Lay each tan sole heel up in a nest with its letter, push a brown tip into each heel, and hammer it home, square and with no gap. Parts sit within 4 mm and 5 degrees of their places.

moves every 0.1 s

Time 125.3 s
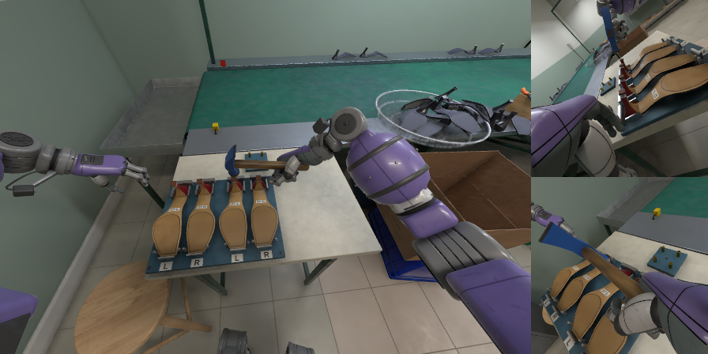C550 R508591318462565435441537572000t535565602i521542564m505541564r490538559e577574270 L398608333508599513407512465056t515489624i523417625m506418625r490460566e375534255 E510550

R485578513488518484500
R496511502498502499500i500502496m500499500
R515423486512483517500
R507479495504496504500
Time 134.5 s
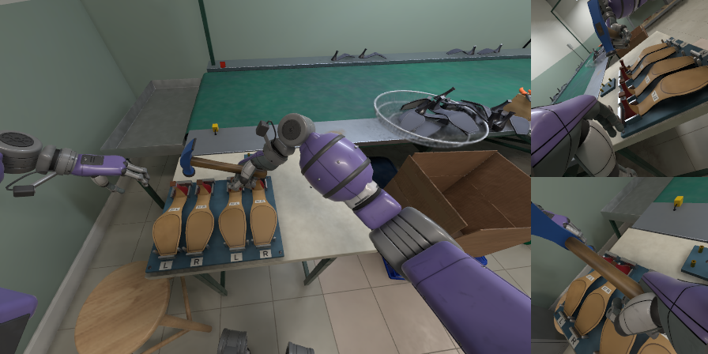C550 R479604317460559430453552571000t535565602i520542563m505540564r490538560e557576277 L398608333508599513407512465056t515489624i523417625m506418625r490460566e374534255 E510550

R510451491505488512500
R517430489508484516500
R496522503499506495500
R483580512491519483500i500501496
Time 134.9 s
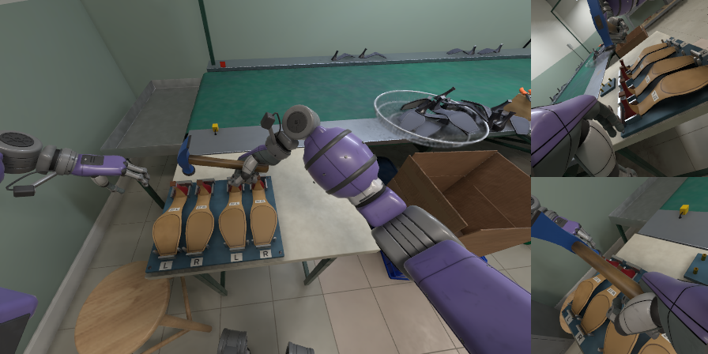C550 R480598316461559430447548570000t535566602i520542564m505540564r490538559e558575277 L398608333508599513407512465056t515489624i523417625m506418625r490460566e374534255 E510550

R498503500499500501500e502501500
R517421487509481519500
R507479496504495504500
R484577512493518482500
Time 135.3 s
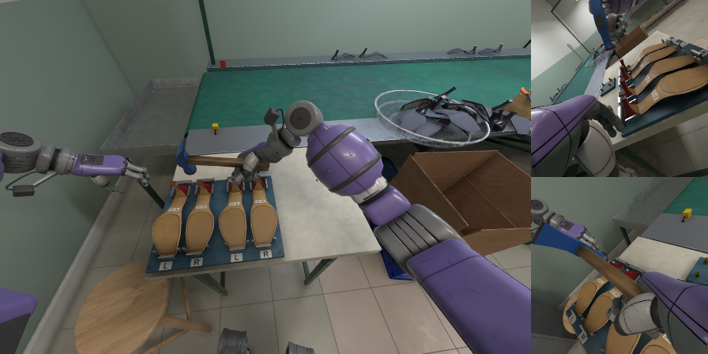C550 R481593315461559430442544569000t535565602i520542564m505540564r490538559e560574278 L398607333508599513407512465056t515489624i523417625m506418625r490460566e374534255 E510550

R490544506495510491500
R513436489507485516500
R515443491507487513500
R491545507496511490500t499502498e489504499
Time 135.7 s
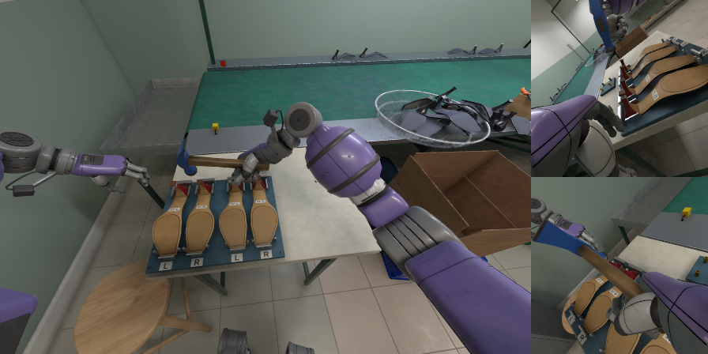C550 R482590315462559429440542568000t535566602i520542564m505540564r490538559e561574277 L398607333508599513407512465056t515489624i523417625m506418625r490460566e375534255 E510550

R483574511491517484500t499502498
R504477496502494506500i501502496
R518423488509482518500
R501501500501501500500t499502498
